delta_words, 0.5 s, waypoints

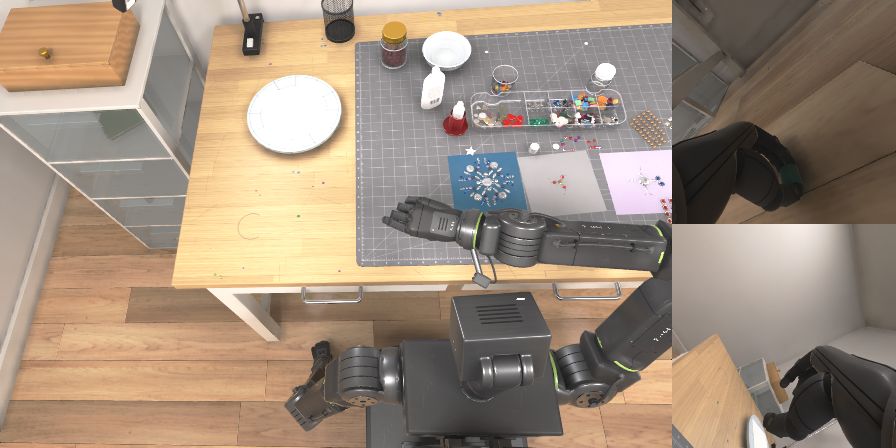R 41 741 347, -54 69 48, -80 -59 -6, 21, tips 12 16 104, 13 62 105, 6 37 63, -8 34 56, -18 33 50. L -185 1689 283, 0 100 0, 20 0 -98, 18, tips 13 -22 104, 20 -53 106, 5 -54 105, -8 -34 55, -18 -33 50. Camera 1706, -8 90 42, 100 9 0

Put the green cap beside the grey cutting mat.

R right 0t500500500i500499500m500499500r500500500l500500500 L down 1 close 17t501489498i499507499m500505499r500500498l501500498
